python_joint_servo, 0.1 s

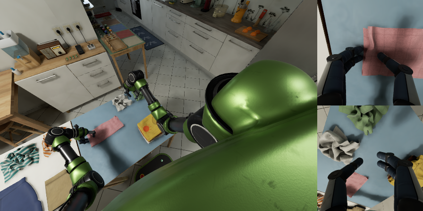R joints -1 21 97 25 -86 144, 626 -167 967, 0 -1 -100, -74 -67 0, 32, tips 0 -25 146, 12 24 147, -12 24 147. L joints 13 16 82 41 -102 87, 562 261 837, 1 0 -100, 6 -100 0, 33, tips 0 26 145, 12 -25 147, -12 -25 147. Torso joints 658. Base. Camera 90 -39 1649, 43 -31 -85, -58 -82 0
right.servo_j([-0.015, 0.370, 1.689, 0.435, -1.503, 2.513])
right.gripper.move(0.032)
right.move_thumb(0.000, -0.025, 0.146)
right.move_index(0.012, 0.024, 0.147)
right.move_middle(-0.012, 0.024, 0.147)
left.servo_j([0.232, 0.287, 1.424, 0.711, -1.781, 1.526])
left.gripper.move(0.033)
left.move_thumb(0.000, 0.026, 0.145)
left.move_index(0.012, -0.025, 0.147)
left.move_middle(-0.012, -0.025, 0.147)
torso.move(0.658)
base.move(0.000, 0.000, 0.000)

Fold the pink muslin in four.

right.servo_j([-0.016, 0.372, 1.686, 0.434, -1.502, 2.513])
right.move_middle(-0.012, 0.023, 0.146)
left.servo_j([0.223, 0.286, 1.418, 0.708, -1.770, 1.529])
left.gripper.move(0.027)
left.move_thumb(0.000, 0.023, 0.145)
left.move_index(0.012, -0.021, 0.146)
left.move_middle(-0.012, -0.022, 0.146)
